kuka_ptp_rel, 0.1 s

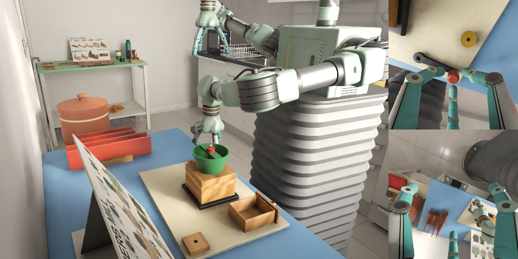R joints 132 66 -94 124 -108 139 100, 314 -322 376, 0 0 -100, 0 100 0, 142, tips 0 -82 147, 71 41 147, -71 41 147. L joints 82 3 -101 98 -129 95 37, 405 -70 46, 0 0 -100, 85 -52 0, 39, tips 0 27 146, 24 -14 146, -24 -14 146. Torso joints 412. Base. Camera 794 777 513, -33 -86 -38, -93 36 0

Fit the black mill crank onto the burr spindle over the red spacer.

L: GRIP(39.2)
